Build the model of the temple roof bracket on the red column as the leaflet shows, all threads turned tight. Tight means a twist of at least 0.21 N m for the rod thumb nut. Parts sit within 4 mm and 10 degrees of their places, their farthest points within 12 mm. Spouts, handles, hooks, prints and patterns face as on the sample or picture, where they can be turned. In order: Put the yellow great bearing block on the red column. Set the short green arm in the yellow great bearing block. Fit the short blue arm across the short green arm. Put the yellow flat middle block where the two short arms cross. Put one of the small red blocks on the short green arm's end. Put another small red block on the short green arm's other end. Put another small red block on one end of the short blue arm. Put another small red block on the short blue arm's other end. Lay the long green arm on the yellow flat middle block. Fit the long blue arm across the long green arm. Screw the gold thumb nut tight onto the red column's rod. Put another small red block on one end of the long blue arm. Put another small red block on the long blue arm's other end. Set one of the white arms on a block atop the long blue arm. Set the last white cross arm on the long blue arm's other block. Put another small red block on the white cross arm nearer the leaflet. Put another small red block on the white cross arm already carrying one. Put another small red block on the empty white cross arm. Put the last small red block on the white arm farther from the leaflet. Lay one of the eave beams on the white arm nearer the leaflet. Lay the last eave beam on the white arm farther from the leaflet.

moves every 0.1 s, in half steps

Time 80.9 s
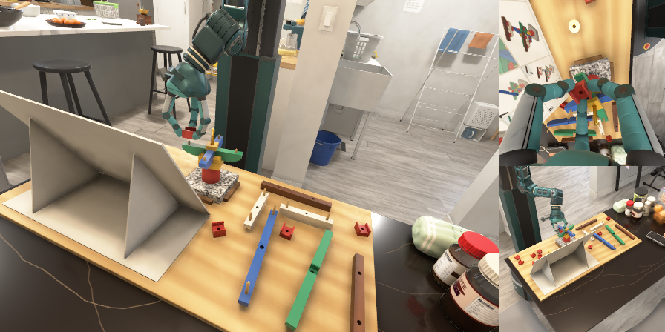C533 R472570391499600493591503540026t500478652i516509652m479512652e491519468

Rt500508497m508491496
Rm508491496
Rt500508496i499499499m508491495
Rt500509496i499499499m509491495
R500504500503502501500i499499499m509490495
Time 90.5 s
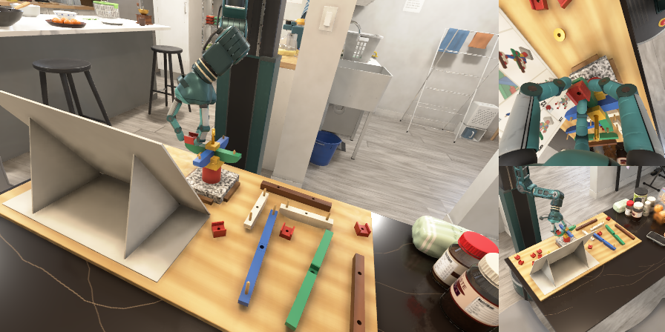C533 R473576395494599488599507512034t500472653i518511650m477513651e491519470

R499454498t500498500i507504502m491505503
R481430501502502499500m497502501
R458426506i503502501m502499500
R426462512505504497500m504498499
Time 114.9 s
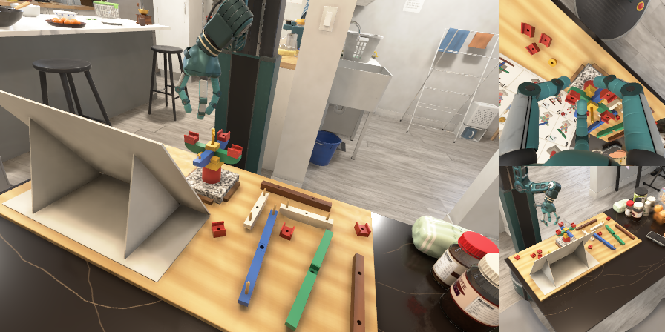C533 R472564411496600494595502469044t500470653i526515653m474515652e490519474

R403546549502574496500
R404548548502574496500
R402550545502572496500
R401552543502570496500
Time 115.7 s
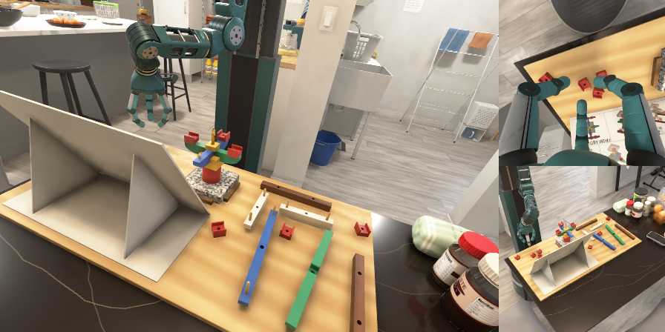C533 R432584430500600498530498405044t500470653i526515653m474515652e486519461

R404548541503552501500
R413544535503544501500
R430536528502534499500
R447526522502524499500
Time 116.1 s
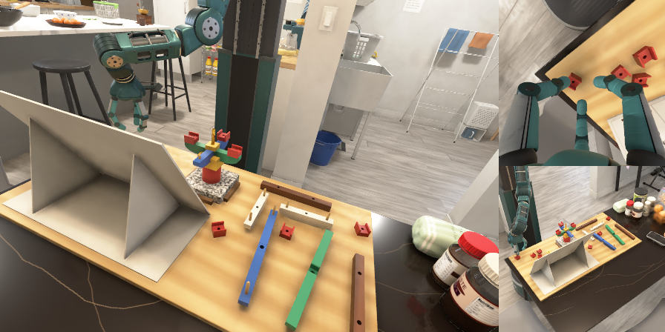C533 R416593437501600499501499400044t500470653i526515653m474515652e471516453

R465516516501516502500
R478510510501510502500
R489506505
hold
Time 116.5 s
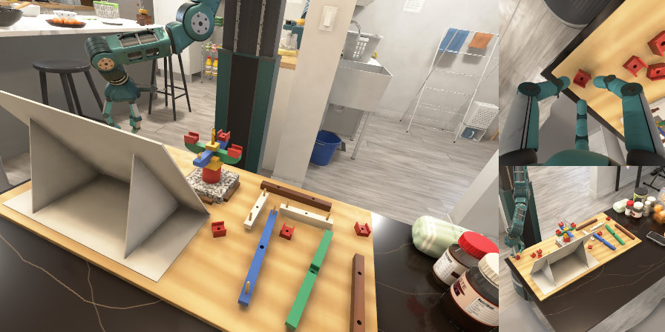C533 R411595438500600500495500400044t500470653i526515653m474515652e464513451

hold
hold
R501518502
R502534503501502502500
R501540502
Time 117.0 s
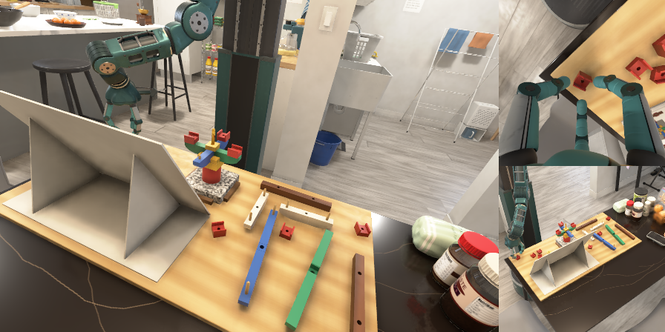C533 R412598439500600500495500400044t500470653i526515653m474515652e463513450

R500534500
R500526500
R500520500
R500514500
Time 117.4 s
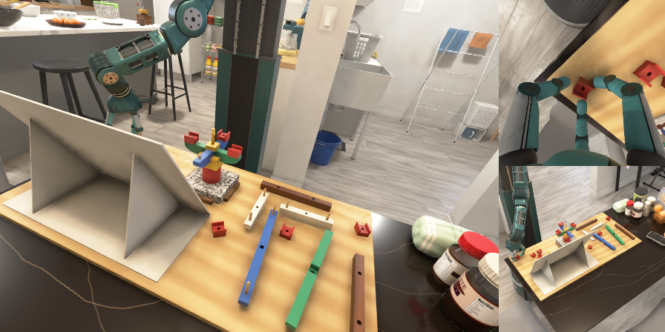C533 R412604439500600500494500400044t500470653i526515653m474515652e460511448

R500508500
R500504500
hold
hold
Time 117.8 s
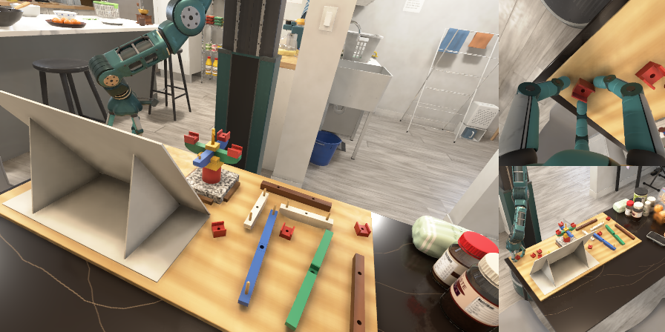C533 R411605439499600500494500400044t500470653i526515653m474515652e458511448

hold
Rt500505500i495497500m504497500
Rm508495500
Rt500505500i495497500m504498500
Rt500505500i495497500m504498500
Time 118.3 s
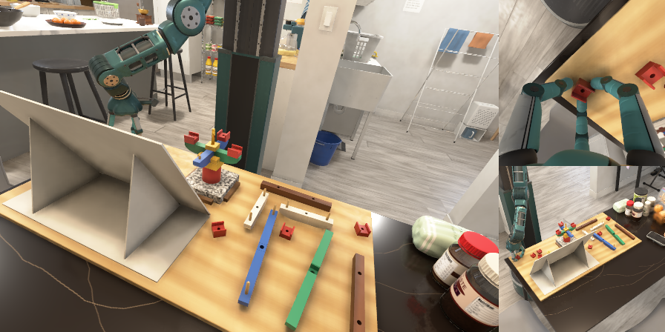C533 R411605439499600500494500400032t500475653i522512653m479512652e458511448

Rt500501500i498499500m501500500
Rt500503499i494497498m506497498
Rt500507497i489494494m511494495
Rt500511495i484490491m517490492
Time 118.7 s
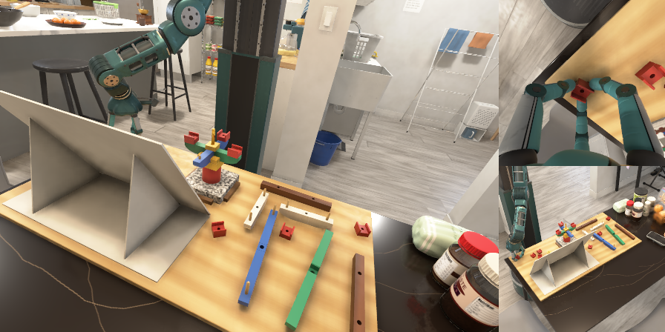C533 R411605439499600500494500400027t500480651i519511652m480511652e459511448

R500500500
Rm516491491
Rm516491492
hold
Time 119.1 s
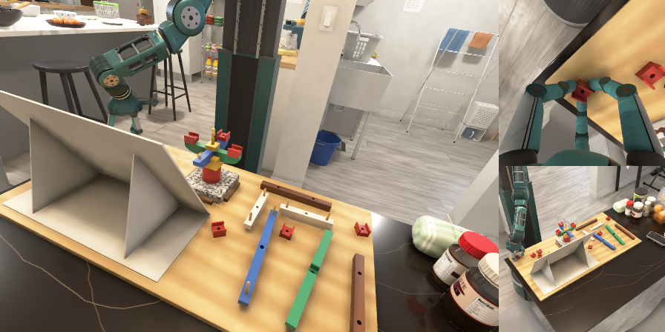C533 R411605439499600500494500400025t500481650i519511652m481511652e459511448

hold
R500488500i484491492
R501476494500496500500
R511466473500478500500
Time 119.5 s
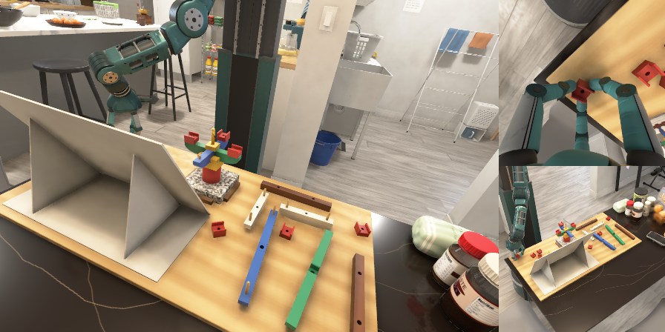C533 R412602438499600500496500400025t500481650i519511652m481511652e460512449

R523460448502458499500
R534460429502442499500
R539464418501436497500
R542468416501432497500
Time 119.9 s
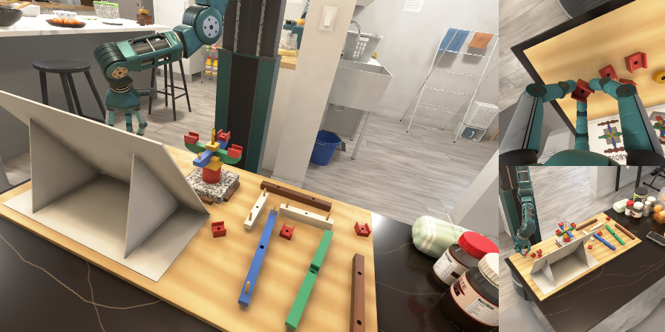C533 R419594423500600501536501407025t500481650i519511652m481511652e470515448

R541470419499432498500
R545472424499430498500
R546472425499430498500
R550474427499432498500t500506497i484492492m517492492
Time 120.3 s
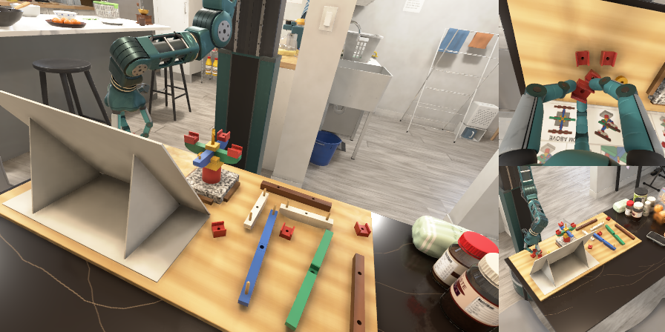C533 R428588408501600502576501435025t500481650i519511652m481511652e477516448

R551474429499432498500i484492492m517492492
R553474432501432497500i484492492m517492492
R555474436499432496500i484492492m517492491
R558472439498432497500i484492492m517492492
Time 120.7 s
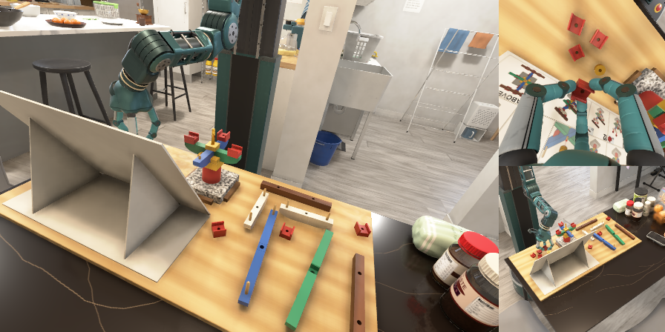C533 R439583394501600503598499478026t500481650i519511652m481511652e482517448

R559472445498432497500i484492492m517492492
R563472447498430497500i484493492m517492492
R566474451498430497500i484493492m517492492
R566474455498432497500i484493492m517492492
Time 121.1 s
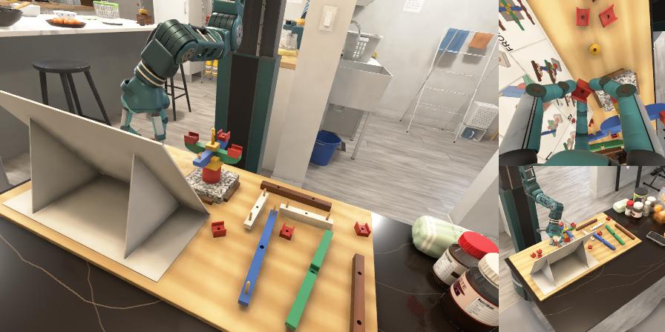C533 R452577383502600502596498527026t500481650i519511652m481511652e486517450

R570474460499432496500i484493492m517492492
R572474463499432496500i484493492m517492492
R572474468499432496500i484493492m517492492
R574474474498432497500i483493492m517493492
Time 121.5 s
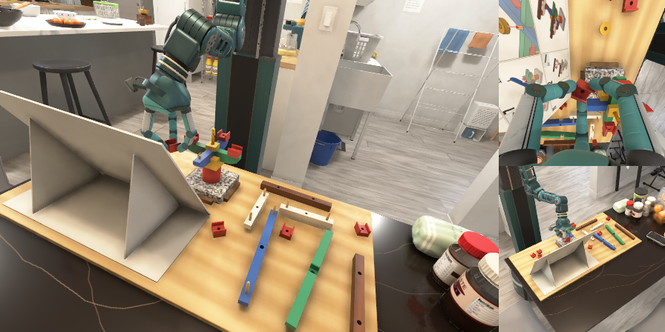C533 R467572376502600503572496569026t500481650i519511652m481511652e488518451

R573476479498434497500i483493492m517493492
R565482485499442496500i483493492m517493491
R553488488499454496500i483493492m517493491
R537500494498468497500i483493492m517493491
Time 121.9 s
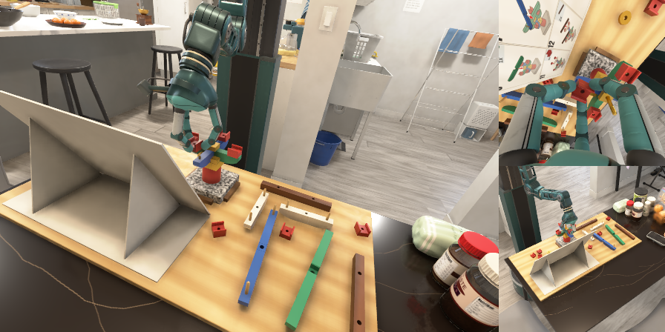C533 R479568373503600504541495591025t500481650i519511652m481511652e490518452

R522510497499482498500i483493492m517493492
R509510499i483493492m517493492
R502504499t500506498i483493492m517493492
R500502500499500498500i483493492m518493492
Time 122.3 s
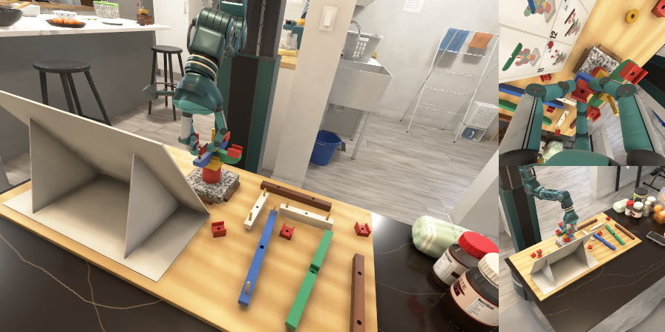C533 R481570373503600504536496593026t500481651i519511652m481511652e490518453

Ri483493492m518493492
Ri483493492m518493492
Ri483494492m518493491
Ri483494492m518493491
Ri483494492m518493491
Ri483494491m518493491
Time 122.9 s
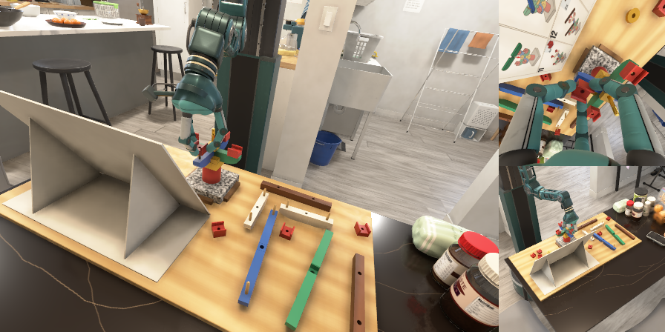C533 R481570373504600503536496593026t500481651i519511652m481511652e490518453

R499502503499500503500i483494491m518493491
R499506506496502505500i483494492m518493491
R501508504i483494492m518494491
R501508504i483494492m518494491
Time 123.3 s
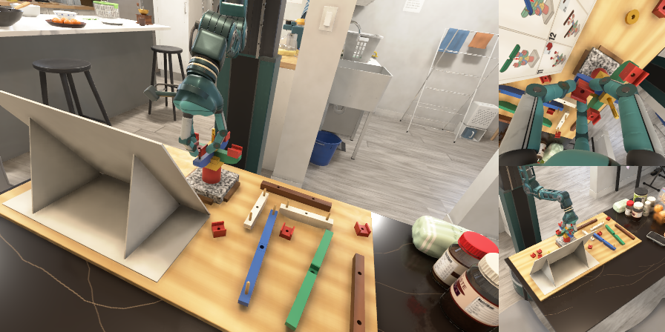C533 R481571373502600501537498593026t500481651i519511651m481511651e490518455

R501508502i483494492m518494491
R500510500i483494492m518494491
R501512497504500499500i483494492m518494491
R499512496508500497500i483494492m518494491
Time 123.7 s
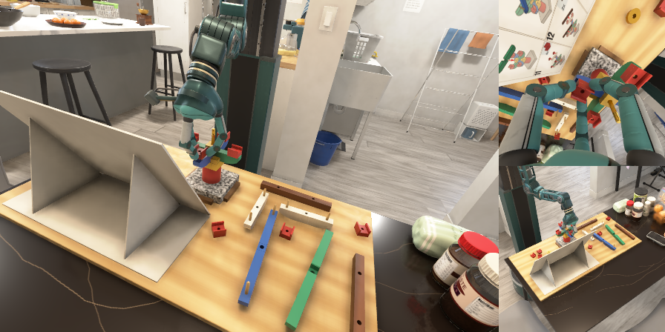C533 R481573373502600503537496593026t500481651i519511651m481511651e490518454

R498514497508500497500i483494492m518494491
R498514497506500498500i483494493m518494492
R499518498504500499500i483494492m518494492
R500518500i483494492m518494492
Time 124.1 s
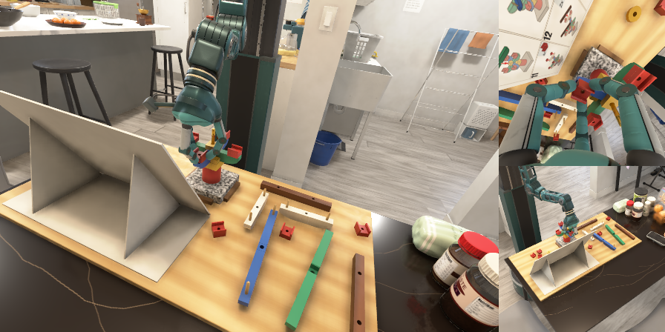C533 R481576373503600507537492593025t500481651i519511651m481511651e490518451

R498514501i483494492m518494492
Ri483495493m518494492
R498502501498500501500i483495493m518494492
R499496503495500503500t500505498i483495493m518494492
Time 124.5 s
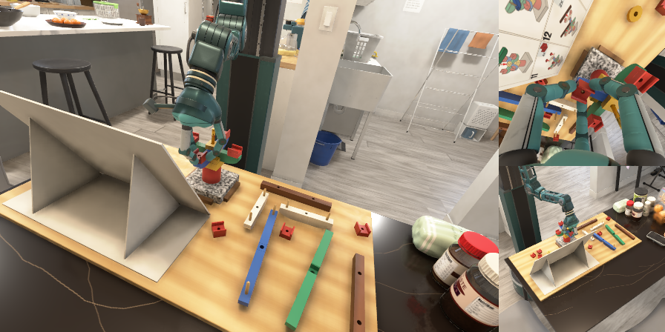C533 R481576373503600506537493593025t500481651i519511651m481511651e490518451

R501494504492500503500i483494493m518494492
R501492504492502503500i482494492m518494492
R499494503494502502500i482494492m518494492
Ri482494492m519494492
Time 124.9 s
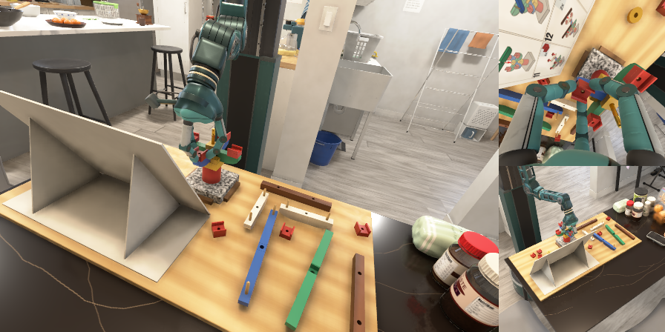C533 R481575374501600502538498592025t500481651i519511652m481511651e490518455

Ri482494492m519494491
Ri482494492m519494491
Rt500504498i486496494m514495494
Rt500501499i495498498m505498498
Rt500499500i501500500m499500500
Rt500499500
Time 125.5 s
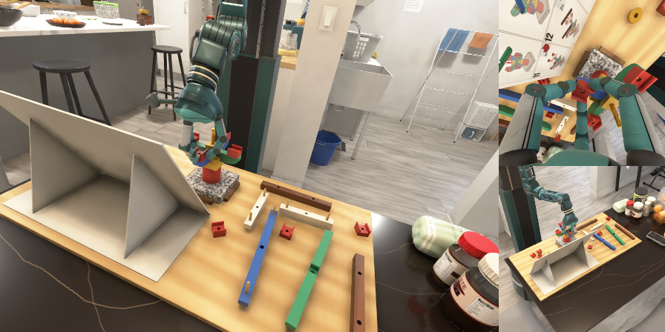C533 R481575374501600502538498592028t500480651i521512652m480512652e490518455

Rt500498500i501501500m499501500
Rt500497500i502501500m498501500
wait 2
Rt500498501
Rt500497501m499501500
Rt500497501i501500500
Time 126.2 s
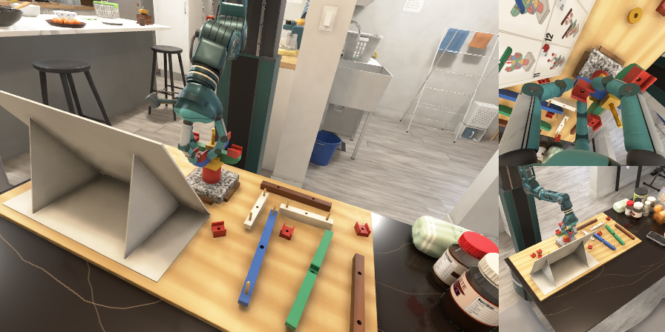C533 R481575374501600502538498592036t500475652i523513652m477513652e490518455

Rt500497501
hold
R500496500t500496500i503502500m497501500
R500480500t500497500
R500460500
